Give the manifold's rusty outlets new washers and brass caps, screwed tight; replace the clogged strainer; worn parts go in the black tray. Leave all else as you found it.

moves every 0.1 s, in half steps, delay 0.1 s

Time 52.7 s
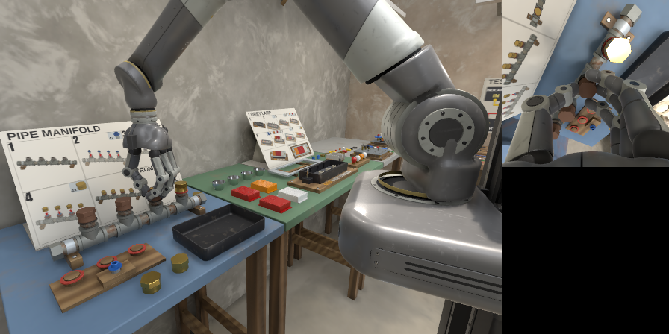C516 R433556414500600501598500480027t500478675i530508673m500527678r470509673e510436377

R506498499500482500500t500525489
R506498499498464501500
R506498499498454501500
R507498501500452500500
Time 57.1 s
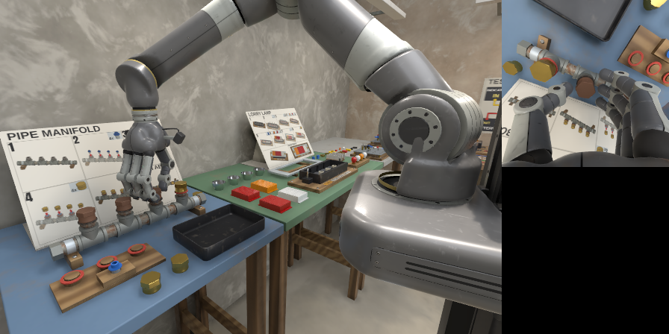C516 R434556413500600500457500410046t500465675i530532678m500534678r470532678e522442409

R500500500500602500500
R501500502500602500500
R502500499500602500500
R502500499500602500500
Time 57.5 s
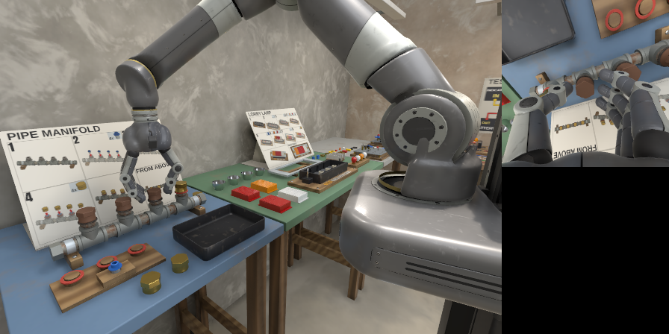C516 R434556414500600500405500467045t500465675i530532678m500534678r470532678e520440403

R500498500502602499500
R500498500500604500500
R500500500500606500500e494494478
R500500500500606500500
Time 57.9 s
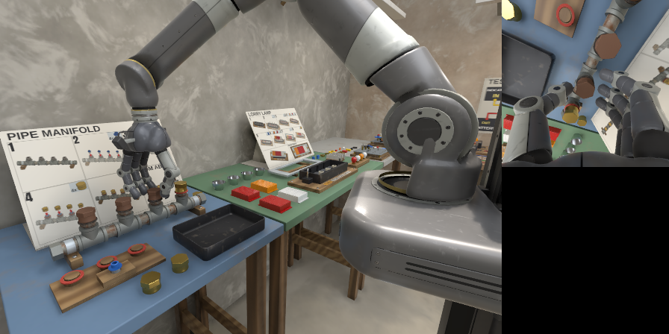C516 R434556413500600500416500554045t500465675i530532678m500534678r470532678e517437396

R500500500500606500500
R500500500500608500500
R500500500500608500500
R500500500502606499500
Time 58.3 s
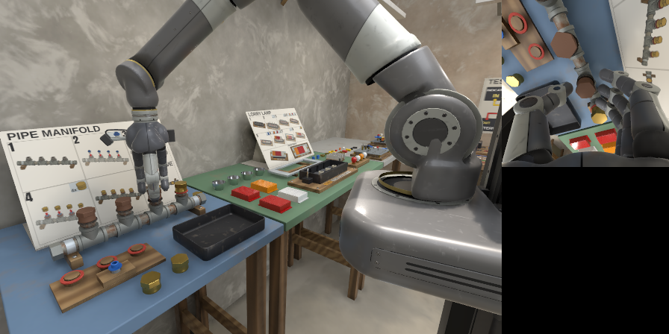C516 R434556413500600499483501598045t500465675i530532678m500534678r470532678e515436390

R500500500502606499500
R499498498501608502500e494496478
R502498499501608502500
R503500501500606500500t500508500i500496500m500495500r500496500
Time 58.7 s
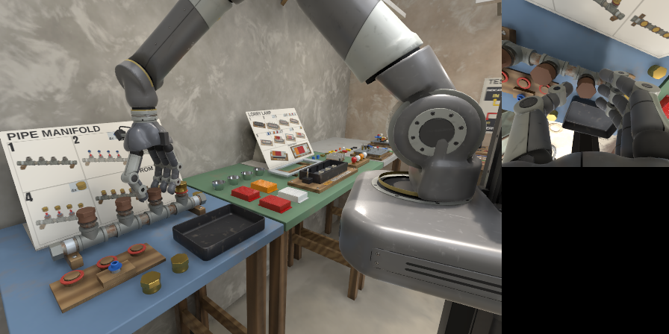C516 R434556413500600500552500585045t500465676i530532678m500534678r470532678e514436385

R500500500500606500500t500509500
R498500501500586500500t500504500i500496500m500495500r500496500
R500500500500544500500t500499500i500496500m500495500r500496500
Ri500496500m500495500r500496500
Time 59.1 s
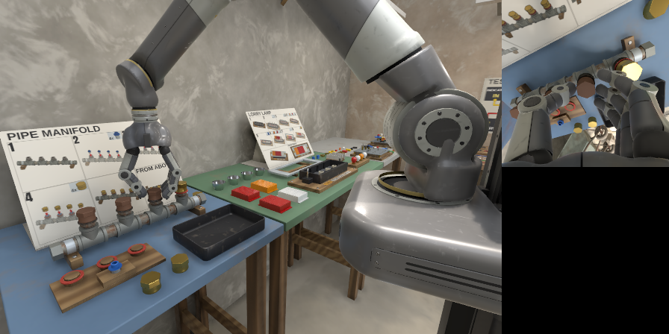C516 R434556413500600500595500531035t500470676i530528678m500528678r470528678e511436379

Ri500496500m500495500r500496500
Rt500504499i500499500m500498499r500499500
R500500500500494500500t500515496i500495499m500493498r500495499
R500500500500458500500t500525491i500490497m500487496r500490497
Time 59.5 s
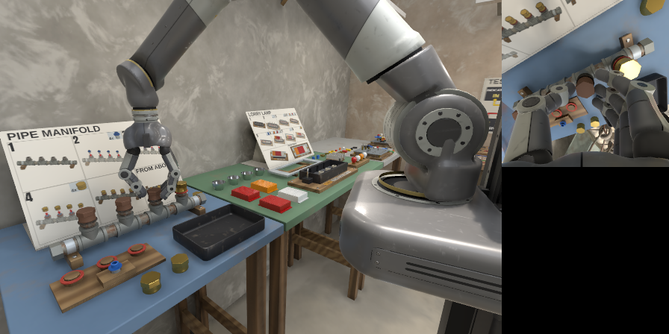C516 R434556413500600500595500531033t500470675i530525678m500527678r470525678e511436379

R500500500500416500500m500487496
R501498502500396500500t500521492i500492497m500484495r500492497
R504498502500390500500t500519493i500496499m500482495r500496499
R503498505500390500500t500518494m500481495e515500535
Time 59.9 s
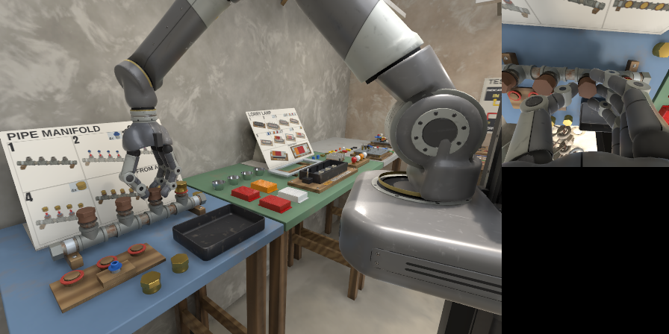C516 R433556413500600500559500581029t500476674i530515674m500528678r470515674e512436383

R503498505500390500500t500515495i500500501m500485496r500500501
R501498506498390501500t500511497i500503502m500486497r500503502
R498498505498392501500t500509498i500504502m500488498r500504502
R498498505500390500500t500505499i500505502m500490498r500505502
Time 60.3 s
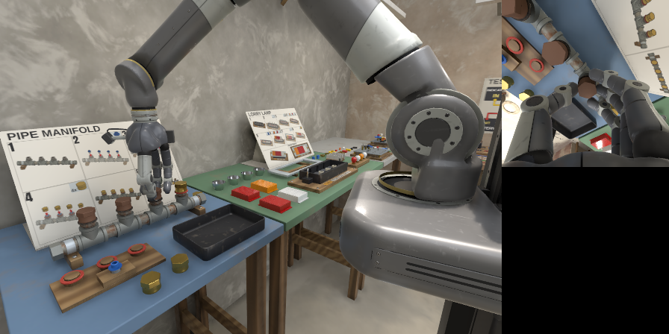C516 R434556413500600500470500595030t500475675i530516676m500528679r470516676e516436391

R498500504500390500500t500503499i500505501m500492498r500505501
R497500502500392500500t500502499i500505501m500493498r500505501
R497500502498394501500i500504501m500494499r500504501
R498500501498394501500t500503499m500493498e511508535
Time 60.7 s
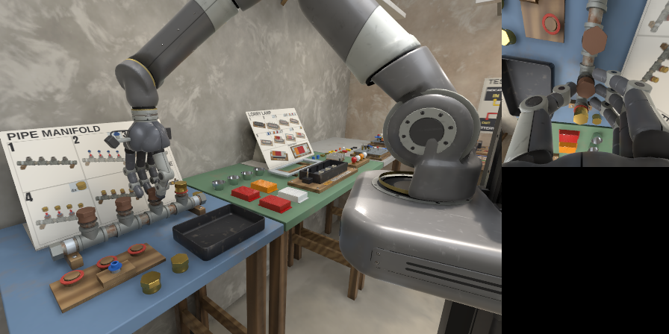C516 R434556413500600500414500552031t500473676i530521677m500527679r470521677e517437395

R500500500500394500500t500507498i500500499m500492498r500500499
R500500500500394500500t500510497i500497499m500491497r500497499
R499500498500396500500t500511497
R499500498500398500500t500513496i500497499m500489497r500497499
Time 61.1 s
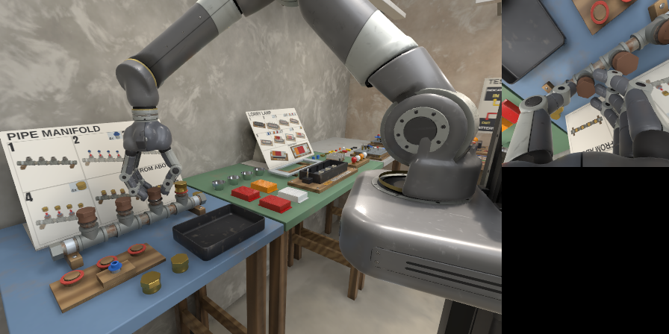C516 R434556414500600500403500474030t500473676i530521677m500526679r470521677e519438401

R499500498500396500500t500512496
R499500498500396500500t500510497i500499500r500499500e508514530
R498500497500396500500t500509497m500491497
R498500497500396500500t500508498i500501501r500501501
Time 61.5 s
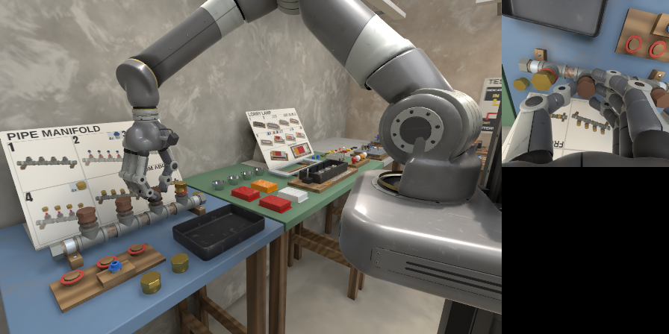C516 R434556414500600500459500409030t500474676i530519676m500527679r470519676e522441408

R500500496500396500500t500507498m500492498
R500500496499398498500t500506498i500502500r500502500
R501500497499398498500i500502500m500493498r500502500e505520529
R501502497500396500500t500506498m500492498e513536555
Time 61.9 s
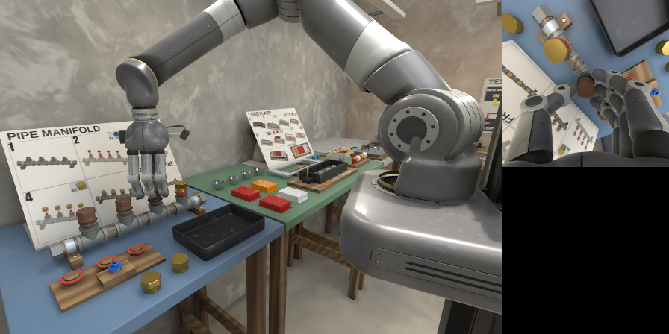C516 R434555414500600500527500404031t500473676i530520677m500527679r470520677e523443412

R501500497500404500500t500505499m500494499e518554572
R502500499500440500500t500502500i500499500m500498500r500499500
R502500499500478500500t500499500i500499500m500501500r500499500e504516519
R501500497500500500500t500498500i500502500m500502500r500501500
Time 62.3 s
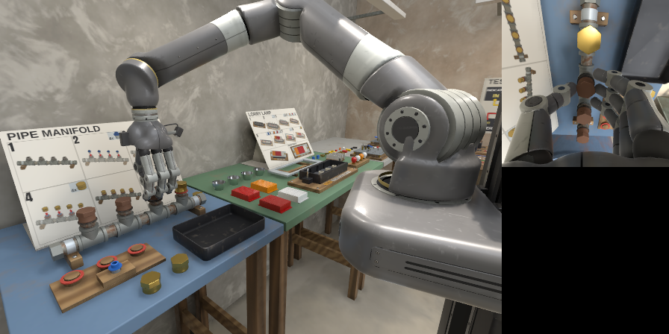C516 R434555413500600500575501434032t500472676i530520677m500527679r470521677e526452424

R502502499499516498500t500497499i500504500m500504499r500504500
R502502499499552498500t500496500i500505500m500505500r500505500e489468460
R499500498500586500500t500493500i500509501m500505500r500510501e482446428
R497496499501600502500t500495500i500509501m500503500
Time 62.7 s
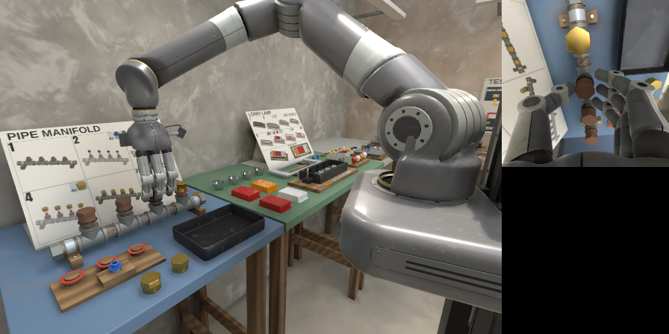C516 R434556413500600500546500411041t500468676i530525677m500532679r470526677e524446416

R501498502501602502500t500497500r500507501
R502500503500602500500
R500500500500602500500
R499498498500602500500
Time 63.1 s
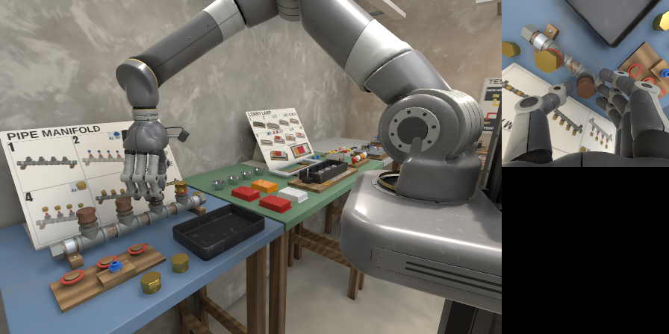C516 R434556413500600500479500402045t500465676i530532678m500533679r470532678e522443411

R500500500500602500500
R501500502500602500500
R500500500500602500500
R500498500500602500500
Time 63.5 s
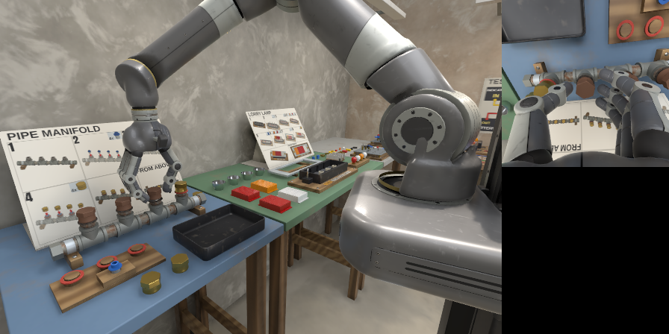C516 R434556413500600500416500446045t500465676i530532678m500533679r470532678e521440405

R500500500500602500500
R500500500500602500500
R502500499500604500500e495492480
R502498499500606500500
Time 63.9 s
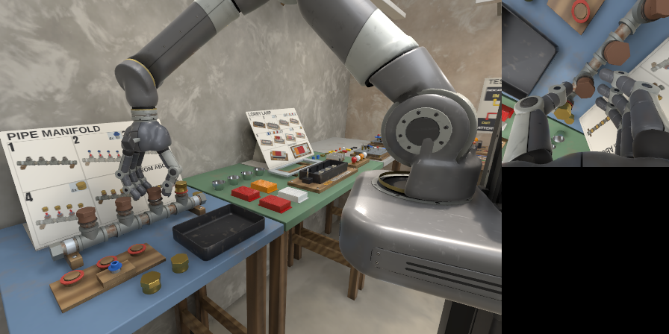C516 R434556413500600500402500522045t500465676i530532678m500533679r470532678e518438399

R500500500500608500500
R499500498500608500500
R500500500500606500500
R501500502501606502500
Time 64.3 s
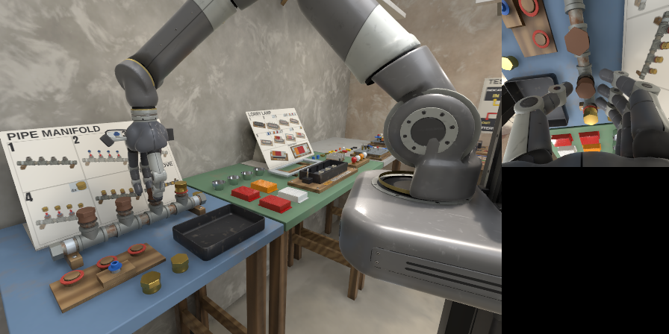C516 R434556413500600500450501586045t500465676i530532678m500533679r470532678e516437393

R500500500501608502500
R499498498500608500500
R500498500500606500500e492498477
R500500500500606500500
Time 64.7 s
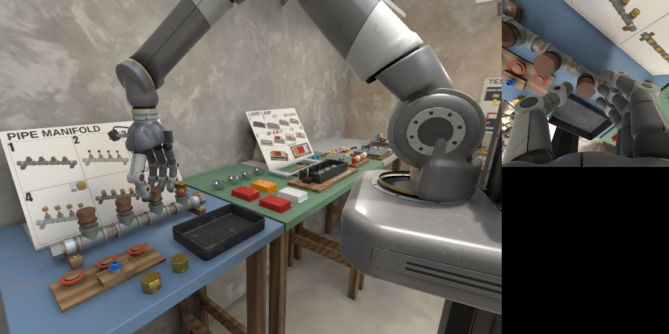C516 R434555413500600500539500592045t500465676i530532678m500533679r470532678e514435386

R500500500500608500500t500505500i500496500m500494499r500495500
R500500500502606499500
R500500500502592499500t500505500i500496500m500494500
R500500500500552500500t500505500i500496500m500499500r500495500
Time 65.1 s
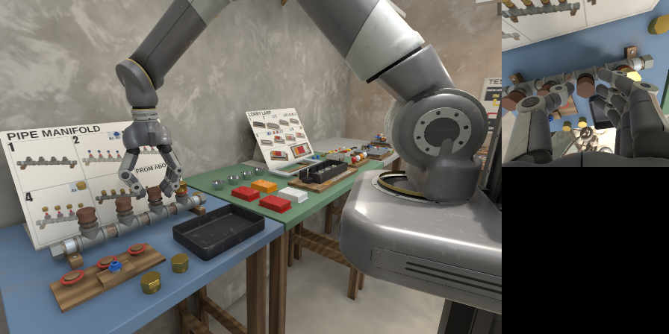C516 R434555413500600500593500538036t500469676i530529678m500528678r470528678e511436380

R500500500500516500500t500505500i500496500m500501500r500495500
Ri500496500
Rt500507498m500495499r500498499
R503500501500486500500t500515495i500494498m500490498r500495498
